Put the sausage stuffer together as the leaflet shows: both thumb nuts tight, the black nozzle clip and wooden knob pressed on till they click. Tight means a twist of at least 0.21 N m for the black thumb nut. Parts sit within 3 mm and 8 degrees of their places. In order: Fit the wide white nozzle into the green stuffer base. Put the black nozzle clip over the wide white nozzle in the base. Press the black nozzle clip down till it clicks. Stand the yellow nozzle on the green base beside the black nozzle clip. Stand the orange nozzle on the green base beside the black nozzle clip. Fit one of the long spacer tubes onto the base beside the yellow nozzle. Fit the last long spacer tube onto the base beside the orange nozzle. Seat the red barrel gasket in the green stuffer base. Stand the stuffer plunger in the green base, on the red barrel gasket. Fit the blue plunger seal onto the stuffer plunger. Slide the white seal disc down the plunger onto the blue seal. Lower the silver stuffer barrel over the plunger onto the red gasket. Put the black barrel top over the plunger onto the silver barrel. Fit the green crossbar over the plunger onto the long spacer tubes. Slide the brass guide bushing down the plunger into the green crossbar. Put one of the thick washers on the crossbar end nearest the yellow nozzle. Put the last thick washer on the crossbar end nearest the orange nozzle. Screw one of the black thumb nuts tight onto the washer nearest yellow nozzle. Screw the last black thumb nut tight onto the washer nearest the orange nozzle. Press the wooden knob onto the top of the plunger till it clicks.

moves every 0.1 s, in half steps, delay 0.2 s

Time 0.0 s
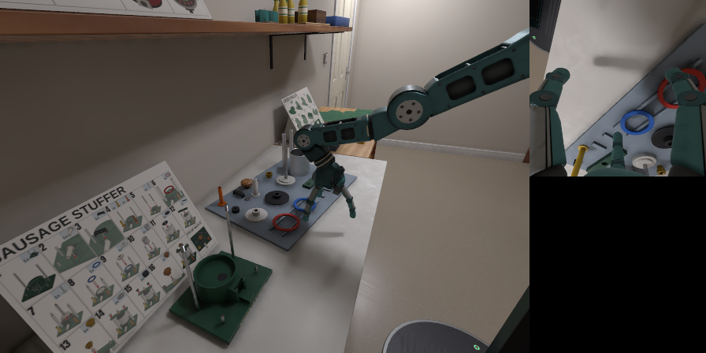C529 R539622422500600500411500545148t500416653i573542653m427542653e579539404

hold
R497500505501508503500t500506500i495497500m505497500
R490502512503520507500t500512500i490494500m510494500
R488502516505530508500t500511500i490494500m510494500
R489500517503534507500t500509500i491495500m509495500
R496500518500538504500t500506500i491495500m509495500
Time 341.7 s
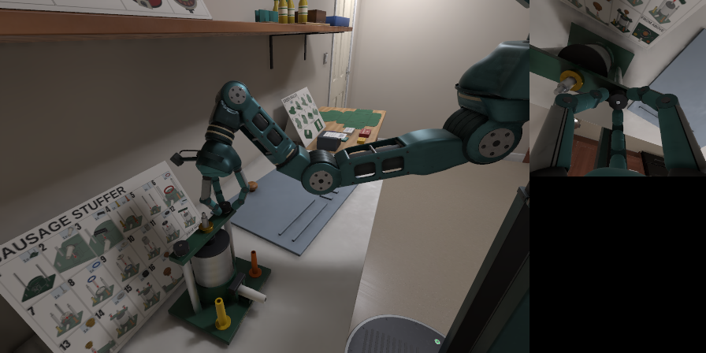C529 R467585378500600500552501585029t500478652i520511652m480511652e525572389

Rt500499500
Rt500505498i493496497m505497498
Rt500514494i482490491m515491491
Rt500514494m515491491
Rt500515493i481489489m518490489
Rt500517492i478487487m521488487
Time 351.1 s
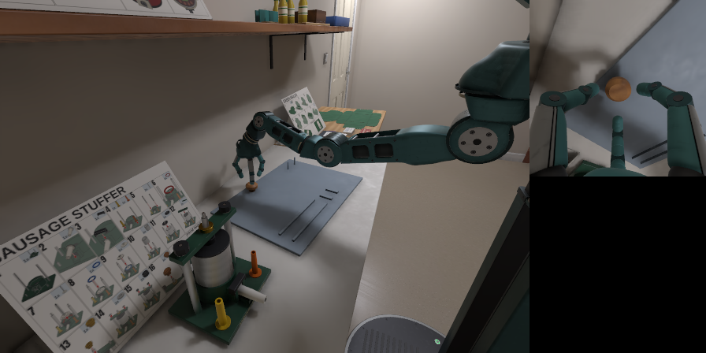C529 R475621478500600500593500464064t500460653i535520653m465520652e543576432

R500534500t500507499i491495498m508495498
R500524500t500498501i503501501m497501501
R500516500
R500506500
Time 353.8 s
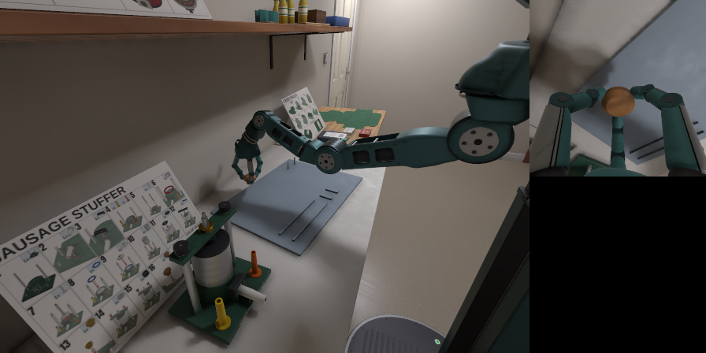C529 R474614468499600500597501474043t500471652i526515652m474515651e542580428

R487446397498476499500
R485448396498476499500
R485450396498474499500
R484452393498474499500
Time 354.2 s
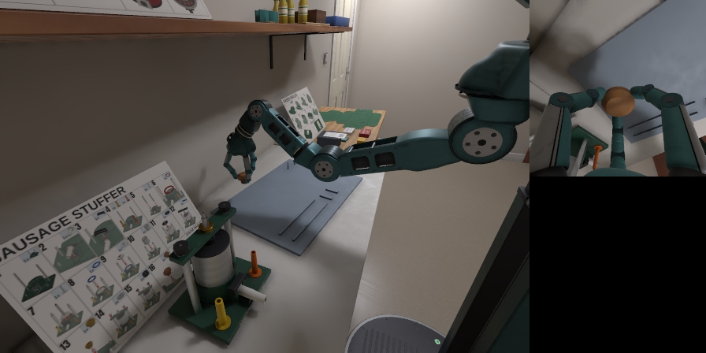C529 R471603447500600501600500491043t500471652i526515652m474515651e537582419

R486454394500474500500
R485454396500474500500
R485454396498474499500
R483454395498474499500
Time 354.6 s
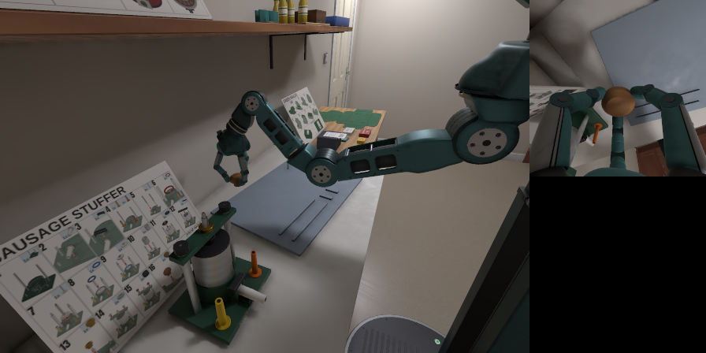C529 R467593425499600501600500510043t500471652i526515652m474515651e532580410

R483454395498474499500
R486456394498476499500
R486456394500476500500
R485454396500476500500
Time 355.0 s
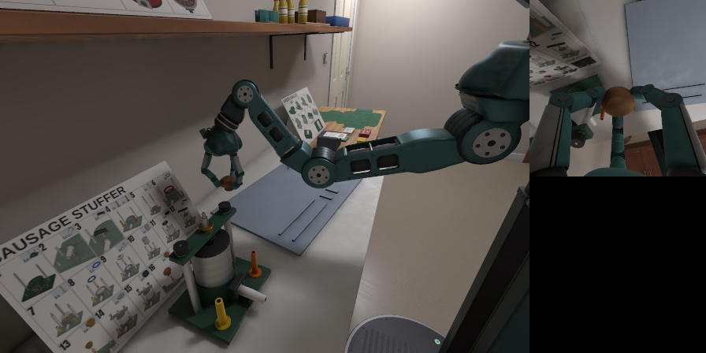C529 R464584403500600500596500528043t500471652i526515652m474515651e526573399

R485454396500476500500
R485454396498476499500
R485456396497476501500
R486462402499478502500
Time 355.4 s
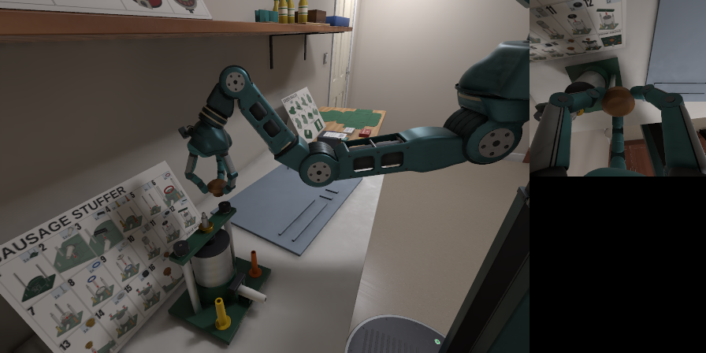C529 R461574381501600500590499544043t500471652i526515652m474515651e523564387

R489470413499480502500
R493486436500484500500
R494500461500488500500m537480477
R496510483m537480477
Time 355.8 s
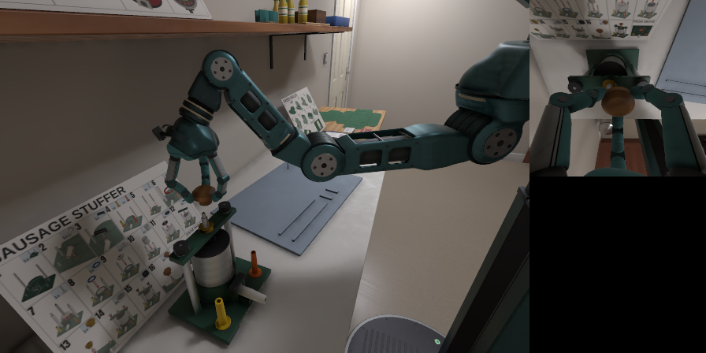C529 R459568363500600500582500557042t500471652i526515652m474515651e522555377

R498510496499498502500m537480476
Rm537480476
Rm537480476
Rm537480477
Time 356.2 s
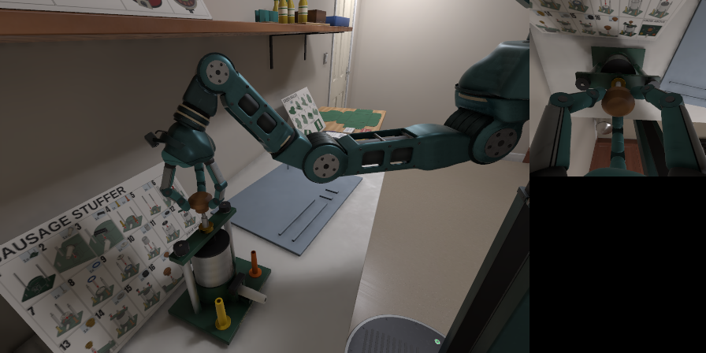C529 R458570361500600500581500559042t500471652i526515652m474515651e522556376

Rm537480477
R500502500t500530485m537480477
R502506501i462479474m537480476
R501510503501500503500i462479474m537480476
R499510502i462479474m537480476
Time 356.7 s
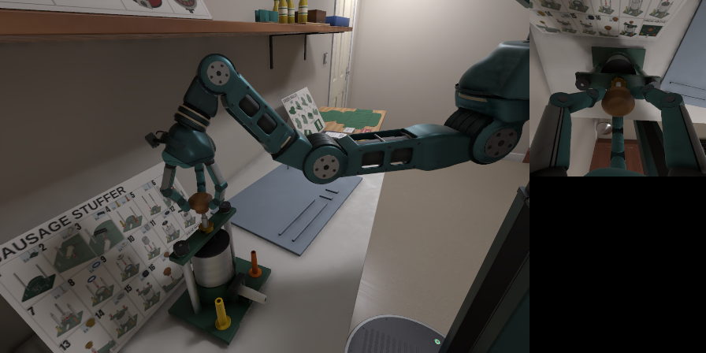C529 R458571361500600500581500559042t500471652i526515652m474515651e522557376

R500510500i462479474m537480476
R500510500i462479474m537481476
R500512500i462479474m537481476
R500512500m537481477
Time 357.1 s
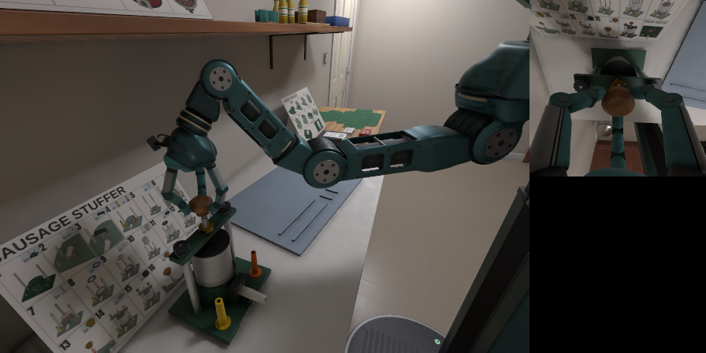C529 R458573361498600500581501559042t500471652i526515652m474515651e522559376

R500512500m537481477
R500512500m537481477
R500512500m537481477
R500516500m537481477
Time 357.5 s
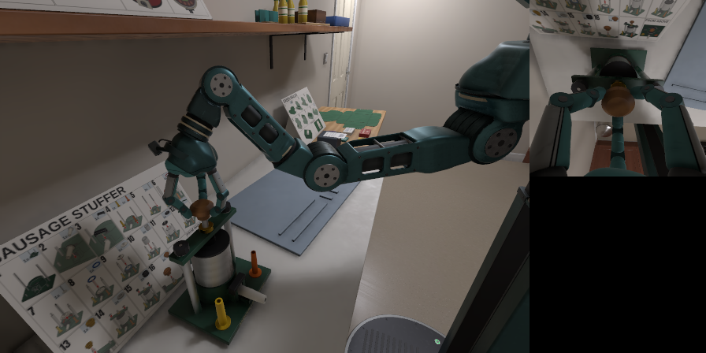C529 R458575361498600500581501559042t500471652i526515652m474515651e522561376

R500520500m537481477
R500524500m537481477
R497528501i462479475m537481477
R497528501i462479475m537481477
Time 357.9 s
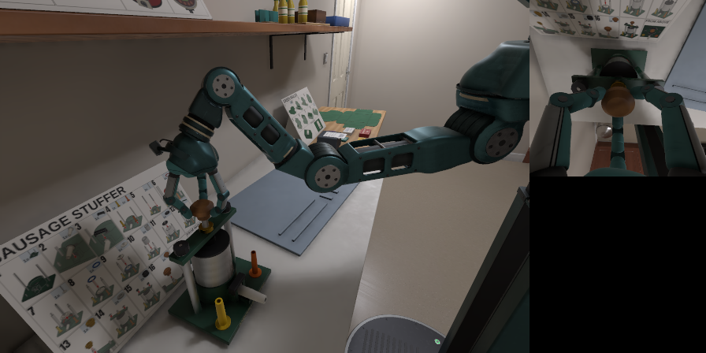C529 R458575361497600500581502559042t500471652i526515652m474515651e523562376

hold
hold
R494504499500500500500
hold
hold
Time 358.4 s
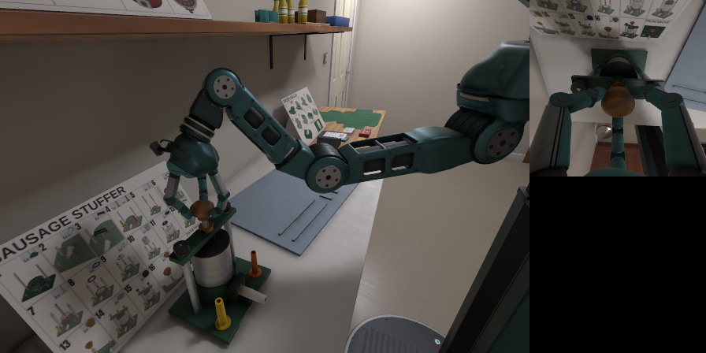C529 R458575361497600500581502559042t500471652i526515652m474515651e523562376

hold
hold
R497506501
hold
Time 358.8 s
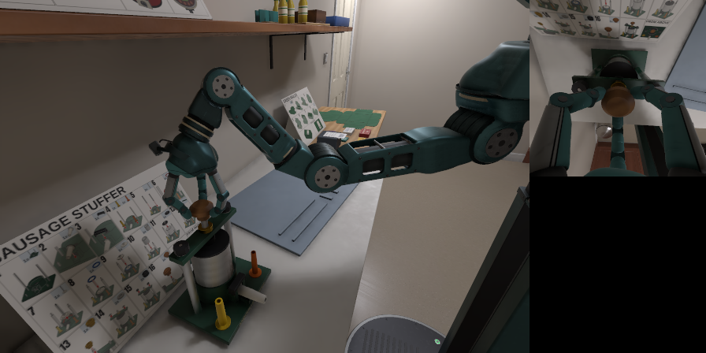C529 R458575361497600500581502559042t500471652i526515652m474515651e523562376

R498502499
hold
hold
hold
R500500500500500500500
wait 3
Rt500525488i468482481m530483483
Rt500510496i487492495m513493495
Rt500499500i500500501m500500501
Rt500499500i501500500m499500500
Rt500499500i501501500m499501500
R498502499t500498500i501501500m499501500
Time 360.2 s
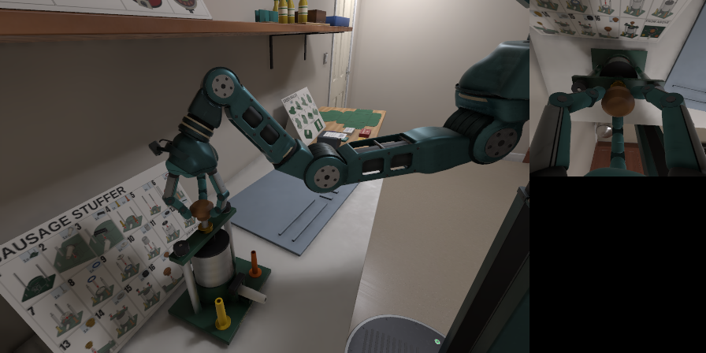C529 R458575361497600500581502559047t500469652i528516653m472516652e523562376

Rt500495500i504502500m496502500
Rt500491500i508505499m492505500
Rm492505500
Rt500495500i505503500m496502501
hold
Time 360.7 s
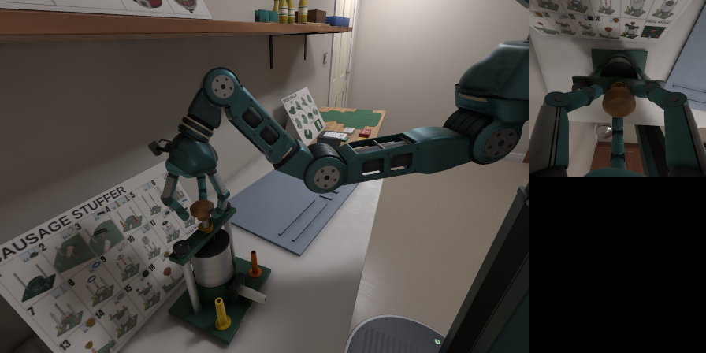C529 R458575361497600500581502559060t500462652i533519652m467519652e523562376

R502494501501500498500i500500501
R503484502
R513464499497498508500
R524446492494496517500
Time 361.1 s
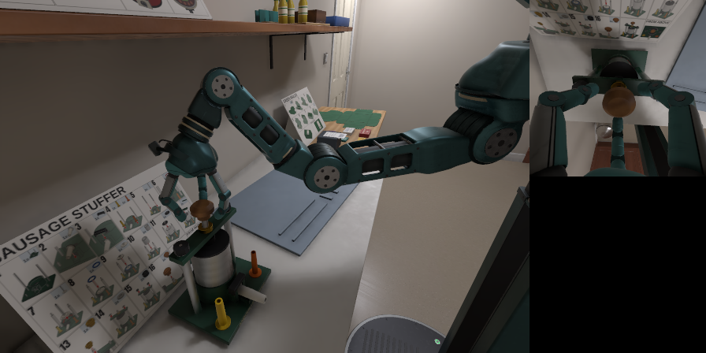C529 R458574361498600501581501559066t500459652i536521653m464521653e522561375

R536438487491494525500
R544440483491492530500
R548444483490492531500
R548444483490492531500
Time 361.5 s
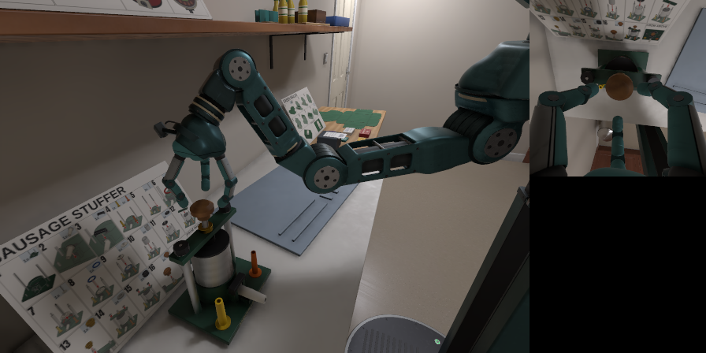C529 R463564359484599496578515561066t500459652i536521653m464521653e523565376

R546442484490494531500
R546444484490494531500
R537452486491494525500
R528464489494494517500
